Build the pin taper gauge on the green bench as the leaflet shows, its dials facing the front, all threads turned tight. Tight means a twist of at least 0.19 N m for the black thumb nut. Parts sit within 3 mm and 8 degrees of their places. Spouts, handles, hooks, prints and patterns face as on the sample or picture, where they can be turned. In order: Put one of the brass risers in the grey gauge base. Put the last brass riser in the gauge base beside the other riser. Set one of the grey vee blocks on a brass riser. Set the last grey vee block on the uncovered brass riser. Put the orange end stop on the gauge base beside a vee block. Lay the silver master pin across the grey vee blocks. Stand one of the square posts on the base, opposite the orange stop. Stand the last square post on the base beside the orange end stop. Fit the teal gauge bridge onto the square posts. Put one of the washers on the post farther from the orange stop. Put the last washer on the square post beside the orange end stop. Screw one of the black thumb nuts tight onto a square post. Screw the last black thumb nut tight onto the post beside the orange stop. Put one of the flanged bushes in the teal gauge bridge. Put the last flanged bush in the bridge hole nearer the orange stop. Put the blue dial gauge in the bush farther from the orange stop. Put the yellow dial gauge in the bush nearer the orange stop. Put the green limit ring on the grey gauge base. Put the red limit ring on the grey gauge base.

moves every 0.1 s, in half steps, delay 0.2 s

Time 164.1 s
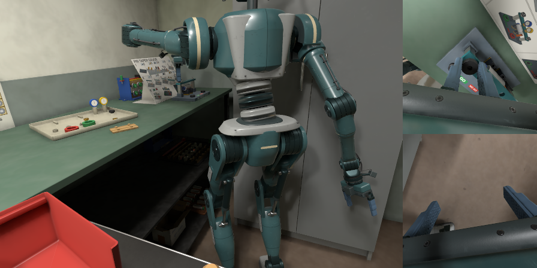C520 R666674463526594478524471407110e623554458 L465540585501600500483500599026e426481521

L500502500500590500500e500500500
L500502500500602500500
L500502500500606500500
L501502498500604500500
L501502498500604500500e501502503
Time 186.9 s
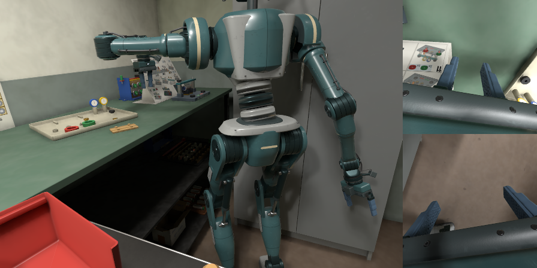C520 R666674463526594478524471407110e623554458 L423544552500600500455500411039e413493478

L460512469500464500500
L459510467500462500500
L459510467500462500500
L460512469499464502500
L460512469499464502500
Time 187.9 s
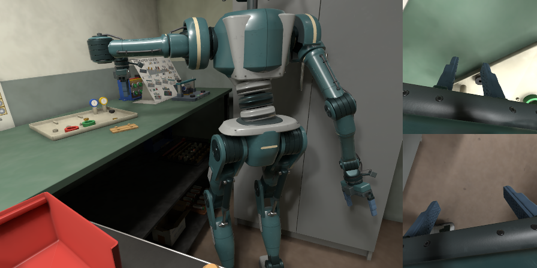C520 R666674463526594478524471407110e623554458 L402550535500600500520500402039e415495461

L459516469500464500500
Re499500502 L460520469500462500500e505508483
L460522469500464500500
L465524474500468500500
L475526477500476500500
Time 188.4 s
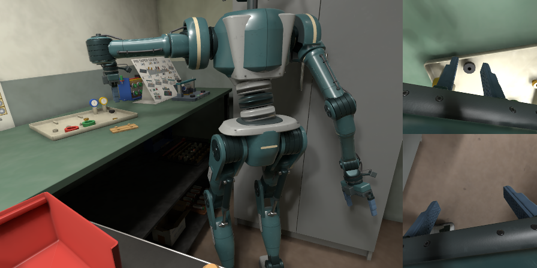C520 R666673463526594478524471407110e623554458 L391555526500600500552500415039e417496456

L485522488499486502500
L493518495
L499510502500500500500
hold
L500500500
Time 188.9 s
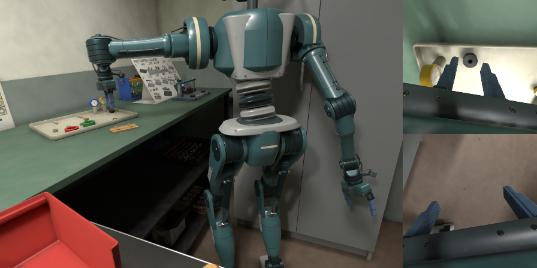C520 R666674463526594478524471407110e623554458 L387560523500600500562500422039e417496455

hold
L500502500
L501514498
L501526498500502500500
L501524498
L500514500
hold
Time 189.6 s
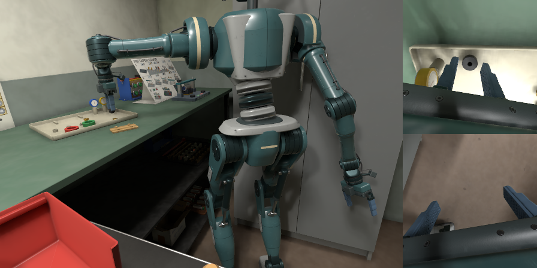C520 R666673463526594478524471407110e623554458 L387564523500600500562500421039e417496456

hold
L500500500500500500479
hold
hold
hold
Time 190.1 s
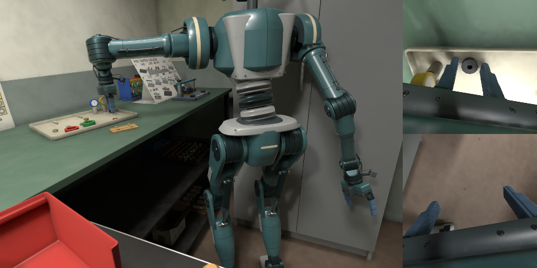C520 R666674463526594478524471407110e623554458 L387565523500600500562500421027e417496456

hold
hold
L500484500
L502466501
L510444508500492500500
L518428520500484500500
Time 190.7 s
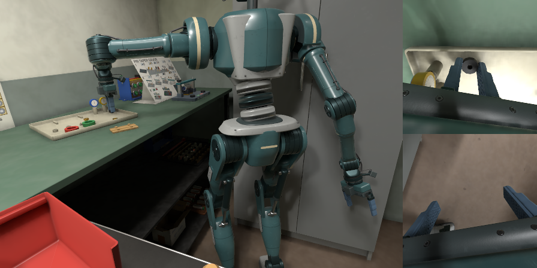C520 R666673463526594478524471407110e623554458 L387563523500600500562500421026e417496455

L529434531500474500500
L538450541498466499500
L541464544498462499500
L543474545500464500500
L541480544500464500500
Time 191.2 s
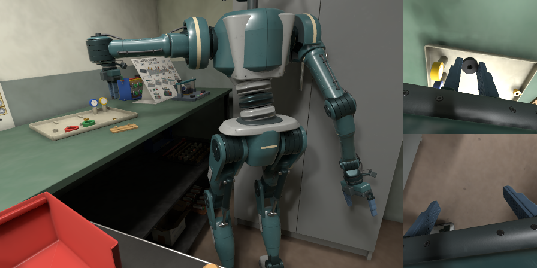C520 R666674463526594478524471407110e623554458 L395546532500600499580499439026e415495460

L541482544500462500500
L543486545500462500500
L543488545502462501500
L541490544501462498500
L541490544501464498500
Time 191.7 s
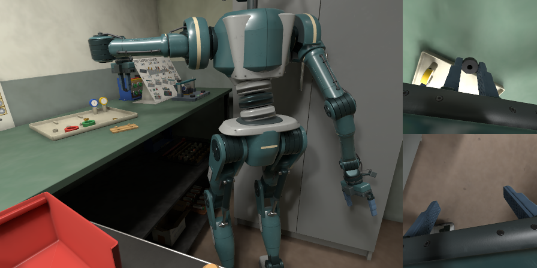C520 R666674463526594478524471407110e623554458 L406542543500600499594500467026e414493470

L541490544500464500500
L543488545500462500500
L541488544500462500500e502486544
L541490544500464500500e503484546
L541490544502464501500
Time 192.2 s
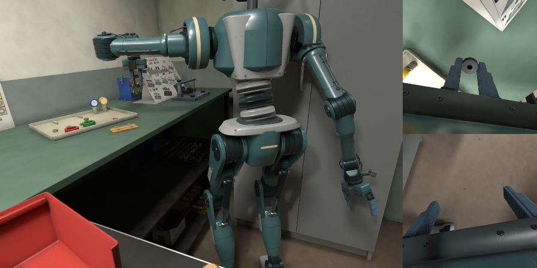C520 R666674463526594478524471407110e623554458 L417539555500600499600500502026e413491482

L541490544502462501500
L541488544500462500500
L543490545500462500500
L543490545501462498500
L542488542501464498500
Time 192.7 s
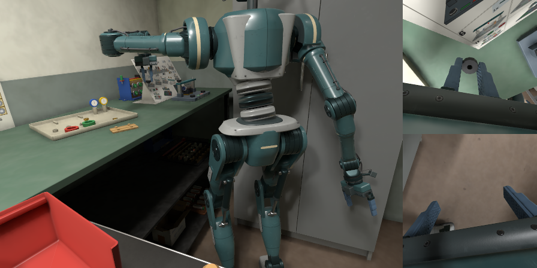C520 R666673463526594478524471407110e623554458 L428536567500600499593500536026e415489496

L541488544500464500500
L541490544502462501500
L541490544502462501500e521484551
L541490544500464500500e523482550
L543488545500464500500
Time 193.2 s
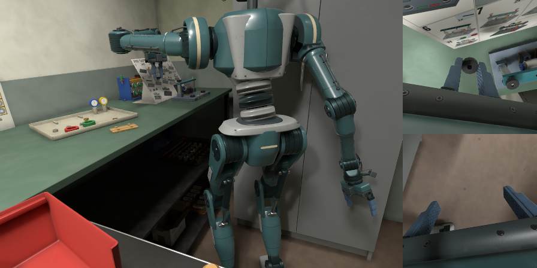C520 R666673463526594478524471407110e623554458 L441533581500600500573500569026e419486509

L543490545500462500500
L541488544502464501500
L541490544502464501500
L541490544500462500500
L541490544501462498500
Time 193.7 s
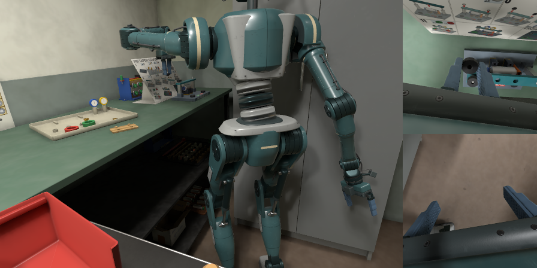C520 R666673463526594478524471407110e623554458 L451530592500600500548500588026e427483523

L541488544503464499500
L542488542502464501500
L543490545500464500500
L543490545500464500500e548486542
L543494545500464500500e551484539
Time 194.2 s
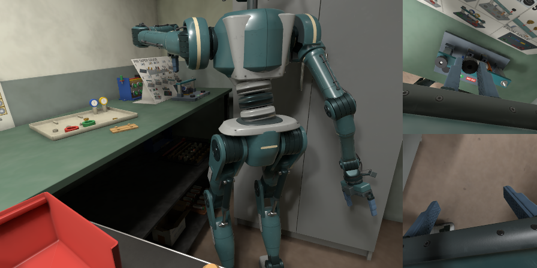C520 R666674463526594478524471407110e623554458 L463527605500600500511500599026e438481535

L541494544502464501500e550494537
L541498544502462501500e554500538
L541504544500462500500e559500536
L541514544500464500500
L541522544502466501500
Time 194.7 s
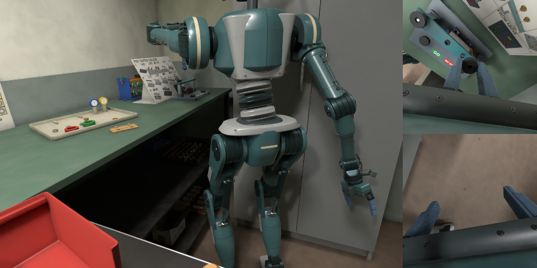C520 R666674463526594478524471407110e623554458 L475527617500600499476501597026e453479546

L530538533502474501500
L518548520501484498500
L507536509501492498500
L503518503
hold
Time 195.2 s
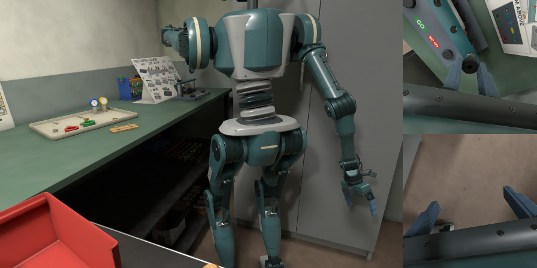C520 R666673463526594478524471407110e623554458 L482536625501600500456501590026e463484552

hold
hold
L500500500499500502500
L499502502
L501506503
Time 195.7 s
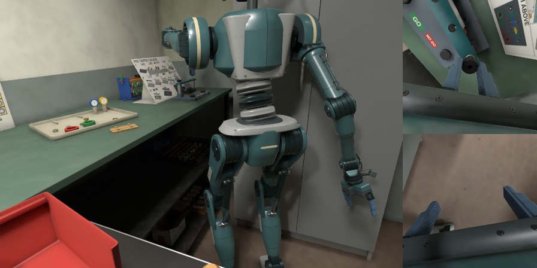C520 R666674463526594478524471407110e623554458 L482537625500600500456500590026e463485552

L499510502
L500510500
L500510500
L500512500
L500512500
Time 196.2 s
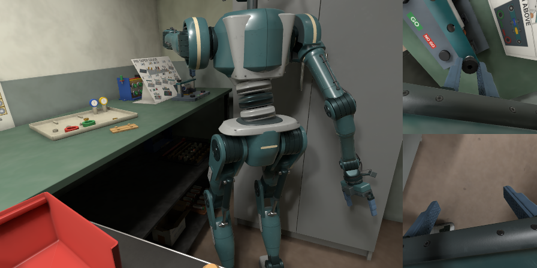C520 R666674463526594478524471407110e623554458 L482539625500600500456500590026e464486552

L500512500
L500514500
L500500500
hold
hold
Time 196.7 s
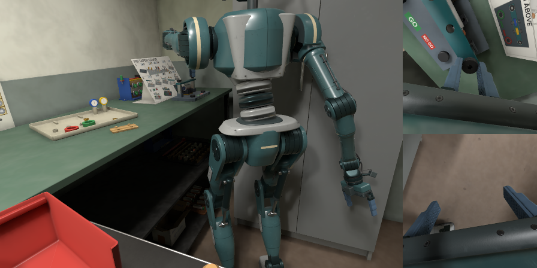C520 R666674463526594478524471407110e623554458 L482540625500600500456500590026e464487552

hold
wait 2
L500502500
L500504500500508500500
L500506500500544500500
L500506500498584499500
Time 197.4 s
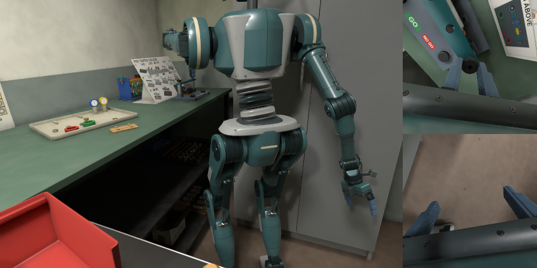C520 R666674463526594478524471407110e623554458 L482540625500600500458500591026e464487552

L500506500498604499500
L502506501500606500500e498500499
L502506501500608500500
L500504500500608500500
L500504500500608500500
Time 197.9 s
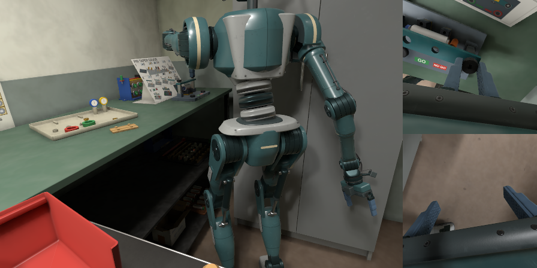C520 R666674463526594478524471407110e623554458 L482540625500600500553500585026e464487552

L502504501500608500500
L502504501500608500500e500498500
L502504501500608500500
L502504501498606499500
L502504501498608499500
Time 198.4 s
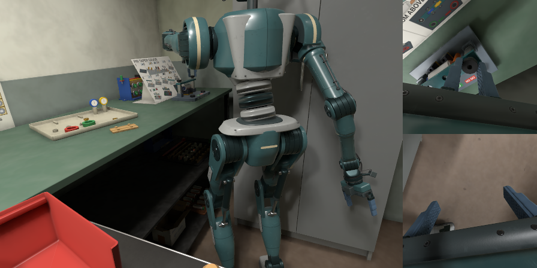C520 R666674463526594478524471407110e623554458 L482540625500600500599500512026e463488552

L502504501501608498500
L502504501501608498500e496500499
L502504501498608499500
L502504501500608500500
L503504499500608500500
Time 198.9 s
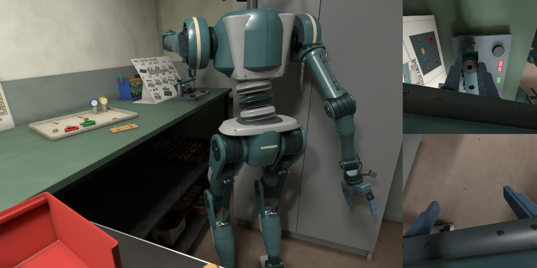C520 R666674463526594478524471407110e623554458 L482540625500600500556500417026e464488552

L501504498498608499500e499500497
L502504501498608499500
L502504501498608499500
L501504498500608500500
L501504498501608498500e494498500
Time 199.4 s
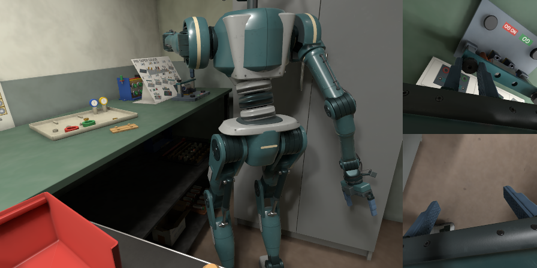C520 R666674463526594478524471407110e623554458 L482540625500600499460500408026e464489553

L500504500498608499500
L502504501498606499500
L503504499498606499500
L501504498500600500500
L501504498500564500500
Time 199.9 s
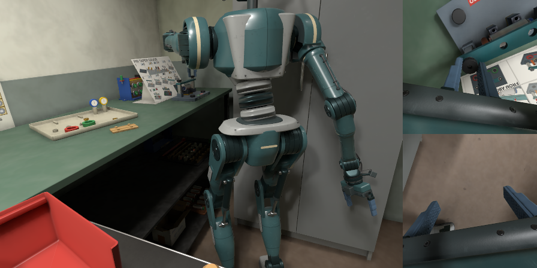C520 R666674463526594478524471407110e623554458 L482540625500600499404500473026e464489553

L500504500498524499500
hold
hold
L500500500
hold
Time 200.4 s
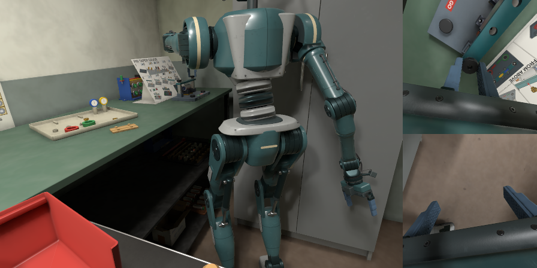C520 R666674463526594478524471407110e623554458 L482540625500600499400500501026e464489553

hold
hold
L500500500500500500510
L500500500500500500508
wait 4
L500502500500456500500
L503502499500410500500
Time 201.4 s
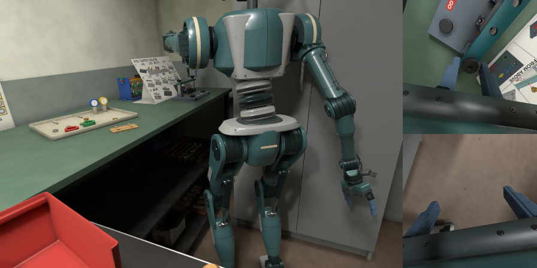C520 R666673463526594478524471407110e623554458 L482540625500600499400500501034e464489553

L503502499500392500500
L500500500502390501500e497498501
L498500499500390500500
L500500500500390500500
L500502500500390500500
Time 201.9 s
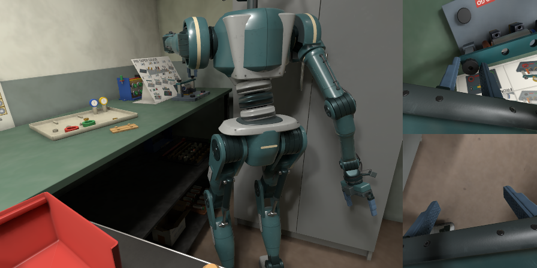C520 R666674463526594478524471407110e623554458 L482541625500600500432500427034e464490552

L500500500500390500500e497496497
L500500500500390500500
L500500500500390500500
L502500501500390500500
L500500500500390500500e500494500
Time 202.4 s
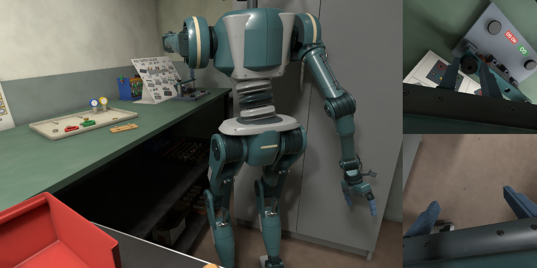C520 R666674463526594478524471407110e623554459 L482541625501600500528499404034e464490552

L500500500500392500500
L500498500500392500500
L500500500500390500500
L500502500500390500500
L500500500500390500500e500498500
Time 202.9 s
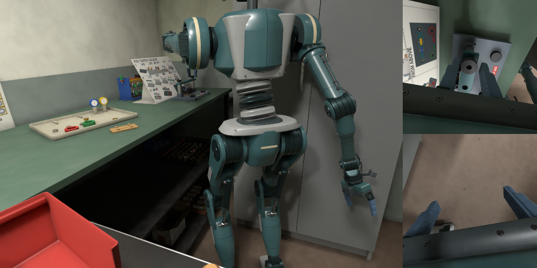C520 R666673463526594478524471407110e623554458 L482540625501600500597499474034e464490552

L500500500500390500500
L500500500502390501500
L500502500500390500500
L498500499500390500500e499494497
L500500500500392500500
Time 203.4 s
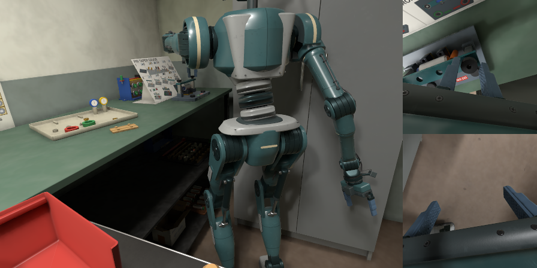C520 R666674463526594478524471407110e623554459 L482541625500600500572500570034e464490552

L500498500500392500500
L500500500500390500500
L500500500502390501500
L500500500502390501500e498494499
L500500500500390500500
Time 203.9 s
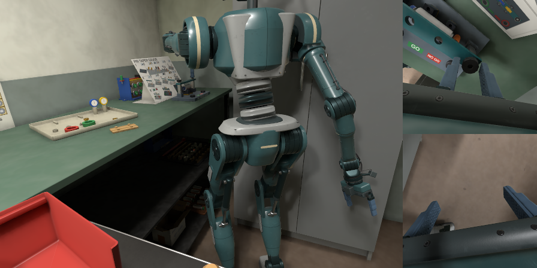C520 R666674463526594478524471407110e623554459 L482541625500600499477501597034e464490552

L500500500500398500500
L500500500500436500500
hold
L500500500500496500500
L500500500500500500484
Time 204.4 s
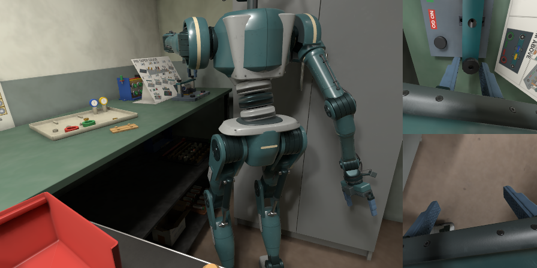C520 R666673463526594478524471407110e623554458 L482541625500600499414500552034e464489553

hold
L500500500
hold
L500500500500502500500
L500502500500516500500
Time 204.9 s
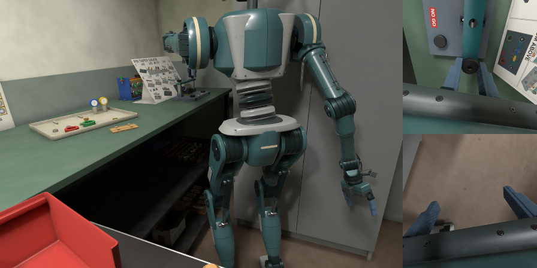C520 R666674463526594478524471407110e623554458 L482541625500600499414500552026e464489553

L500502500500534500500
L500502500500564500500
L500502500500592500500
L500502500500604500500e495496496
L500502500500606500500
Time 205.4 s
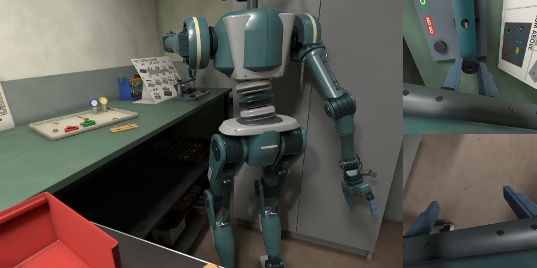C520 R666674463526594478524471407110e623554458 L482541625500600499446500584026e464490553

L502502501500608500500
L502502501498608499500
L502502501498606499500
L502502501501606498500e494498498
L500502500501608498500
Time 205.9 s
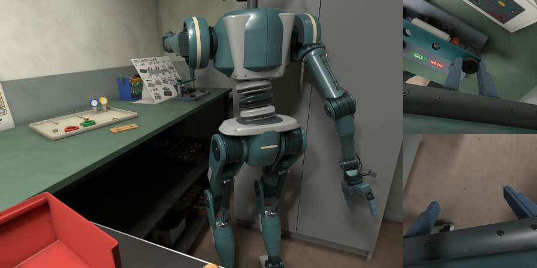C520 R666674463526594478524471407110e623554458 L482541625499600500533500594026e464490553

L502502501498608499500
L502502501498606499500
L502502501500608500500
L503502499501608498500e494496498
L503502499498606499500
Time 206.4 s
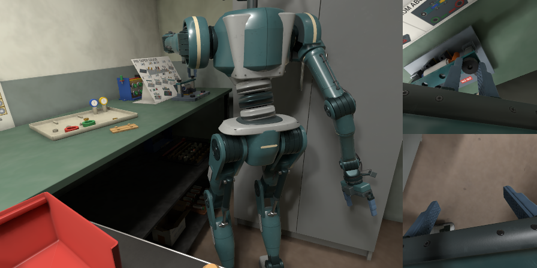C520 R666674463526594478524471407110e623554459 L482541625500600500599500513026e463490552

L502502501498606499500
L502502501498606499500
L503502499498608499500
L503502499500608500500e499496502
L503502499498608499500
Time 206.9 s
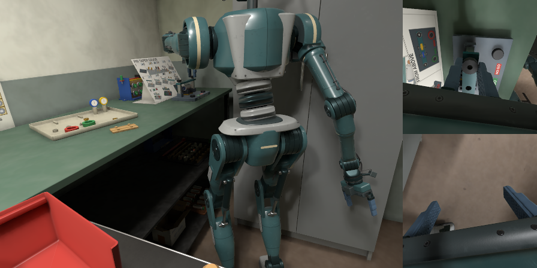C520 R666673463526594478524471407110e623554458 L482541625500600500572500430026e464490552

L500502500498606499500
L500502500498606499500
L501502498498608499500
L501502498498608499500e499498497
L501502498498606499500
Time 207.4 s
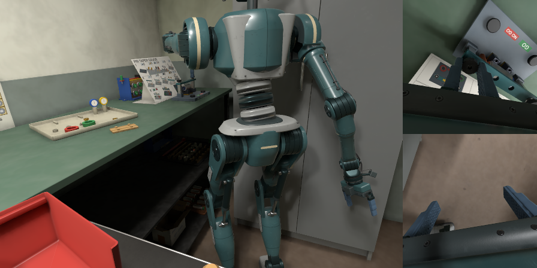C520 R666673463526594478524471407110e623554458 L482541625500600500479500402026e464490553

L500500500498606499500
L500500500498608499500
L500500500500606500500e497496497
L501500498500598500500
L500500500500564500500
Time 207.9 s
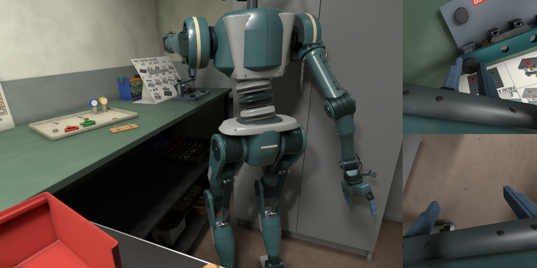C520 R666674463526594478524471407110e623554458 L482541625500600499403500474026e464490553

hold
hold
hold
L500500500500500500510
L500500500500500500508
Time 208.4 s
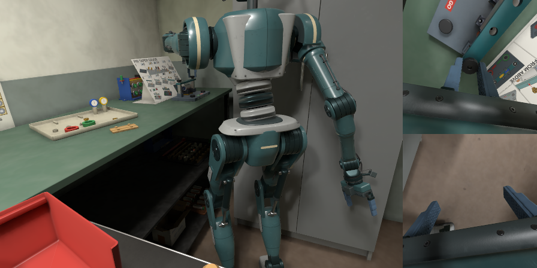C520 R666673463526594478524471407110e623554458 L482541625500600500400500502026e464490552

hold
hold
L500500500500476500500
L500500500500432500500
L500500500500400500500
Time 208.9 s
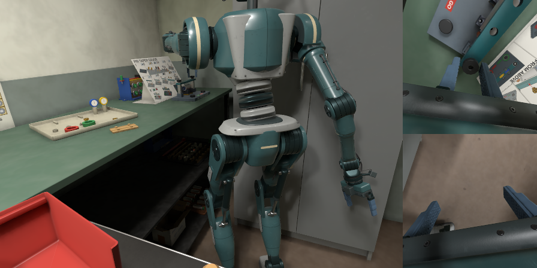C520 R666674463526594478524471407110e623554458 L482541625500600499401500488034e464490552

L500500500500392500500e499498497
L500500500500392500500
L500500500500390500500
L500502500500390500500e499498497
L500502500500390500500
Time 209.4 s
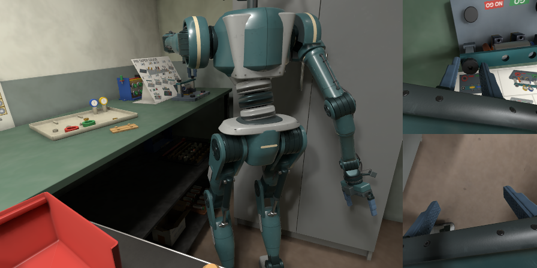C520 R666674463526594478524471407110e623554459 L482541625500600499448500414034e464490553

L500500500500390500500
L500500500500390500500
L500500500500390500500
L500500500500390500500e497496497
L500500500500390500500
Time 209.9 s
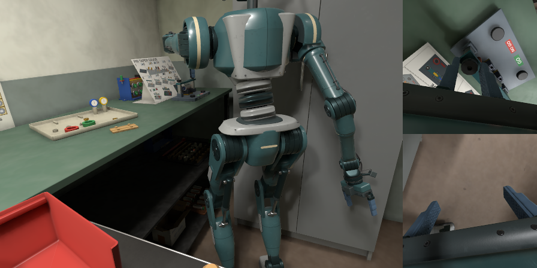C520 R666673463526594478524471407110e623554459 L482541625501600500547499412034e464490553

L500500500500390500500
L500500500500392500500
L500500500500390500500e499494497
L500500500500390500500
L500498500500390500500
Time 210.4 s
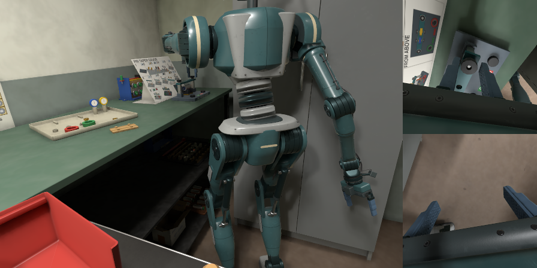C520 R666674463526594478524471407110e623554459 L482541625500600500600500505034e464490552

L500498500500390500500
L500502500500390500500
L500500500502392501500e496498499
L500500500502392501500
L500500500500390500500
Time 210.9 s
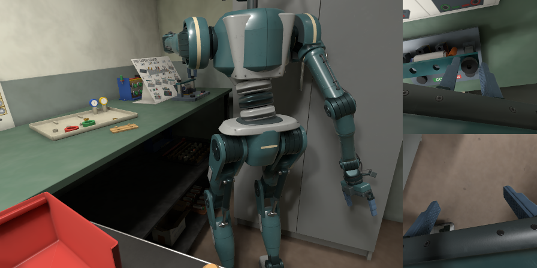C520 R666673463526594478524471407110e623554458 L482541625500600500548500588034e463490552

L500502500500390500500e504496501
L500500500500390500500
L500498500500390500500
L500500500501390498500
L500500500500392500500
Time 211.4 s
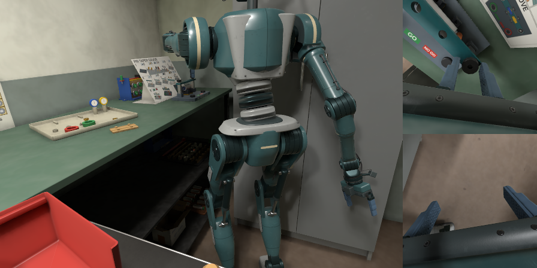C520 R666673463526594478524471407110e623554458 L482541625500600499449501586034e464490553

L498500499500414500500
L500500500500458500500
L500500500
hold
L500500500500500500484
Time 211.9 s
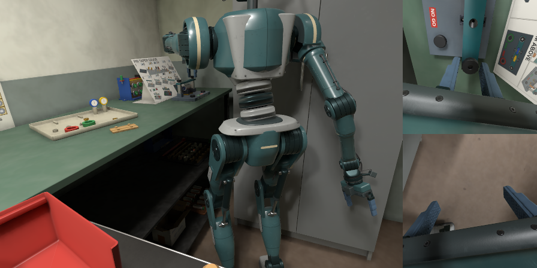C520 R666674463526594478524471407110e623554458 L482541625500600499414501552034e464490553

Le497494497
hold
hold
hold
hold
L500500500500510500500
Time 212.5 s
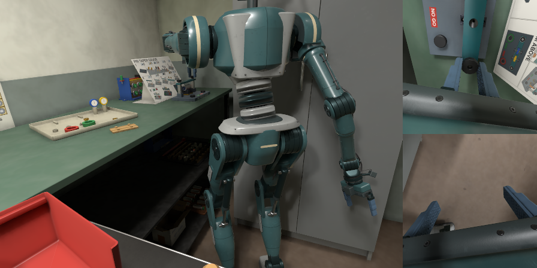C520 R666674463526594478524471407110e623554459 L482541625500600499414501551026e464490553

L500502500500524500500
L500502500500550500500
L500502500500582500500
L500502500500604500500
L500502500502610501500e496498500
